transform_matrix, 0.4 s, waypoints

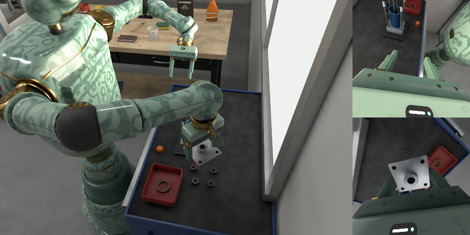R 515 -162 174, 0 0 -100, -70 -71 0, 84. L 363 225 152, -1 -77 -64, -100 0 1, 70. Base. Camera 575 -636 795, -19 68 -71, 97 22 -5
right matrix: 0.714 -0.700 -0.004 0.515 -0.700 -0.714 0.000 -0.162 -0.003 0.003 -1.000 0.174; gripper: 0.084
left matrix: 0.007 -1.000 -0.008 0.363 -0.643 0.002 -0.766 0.225 0.766 0.010 -0.643 0.152; gripper: 0.070
base: 0.000 0.000 0.000

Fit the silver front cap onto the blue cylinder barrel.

right matrix: 0.971 -0.238 -0.003 0.475 -0.238 -0.971 -0.005 -0.049 -0.001 0.005 -1.000 0.213; gripper: 0.073
left matrix: 0.007 -1.000 -0.007 0.363 -0.643 0.001 -0.766 0.225 0.766 0.010 -0.643 0.152
